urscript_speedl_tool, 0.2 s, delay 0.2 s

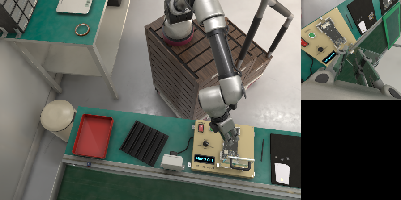R 236 1037 294, 38 87 -31, 39 -46 -80, 24. Camera 1319, -8 91 41, 100 8 0

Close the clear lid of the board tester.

speedl(in_tool([-0.002, 0.111, -0.079, 0.07, 0.08, 0.71]), a=5)
rq_move(200)
